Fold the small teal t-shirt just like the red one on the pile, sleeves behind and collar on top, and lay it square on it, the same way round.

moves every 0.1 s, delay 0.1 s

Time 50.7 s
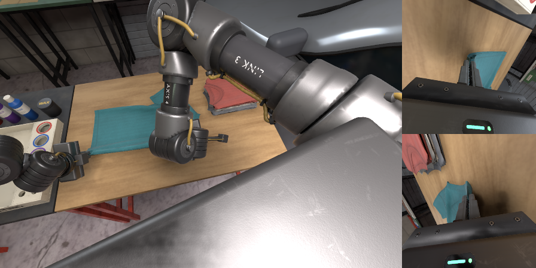C560 R498652334501581558523556421004e491552333 L401652312487582555488443581004e356561254 E475560

R503512487 L503512488e496514490
R503509491 L503509491501500500500
hold
hold
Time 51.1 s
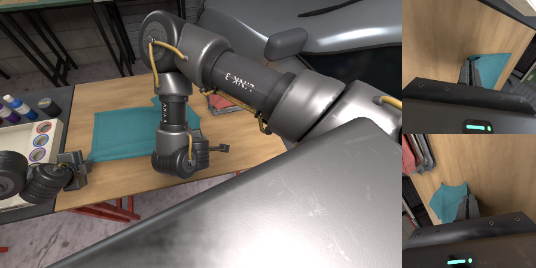C560 R498656330501581559523557421004e488557329 L402656309487582556487443581004e355565250 E475560

hold
L500500500
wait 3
R500500500501500500510 L500500500500500500510
R500500500501500500508 L500500500500500500508
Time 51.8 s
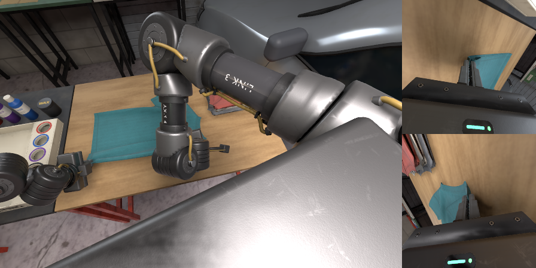C560 R498656330501581559523557421004e488557329 L402656309487582556487442581004e355565250 E475560

hold
hold
hold
hold
R501500500500500501508 L500499500500500500508
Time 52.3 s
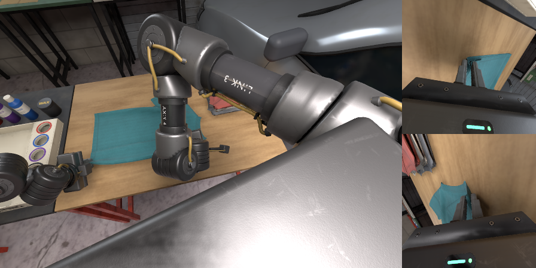C560 R498656330501580559523557422012e487557328 L401656309487582556487442581012e355566250 E475560

hold
hold
hold
R500500500500500500508 L500500500500500500509
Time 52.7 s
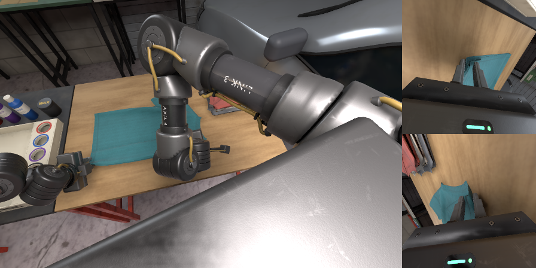C560 R499656330501580559523558422020e487558328 L401656309487582556487442581020e355565250 E475560

hold
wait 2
R501499499499500499500 L500499498
R503495496496498499500 L499496492
R507489494493495498500 L498491487
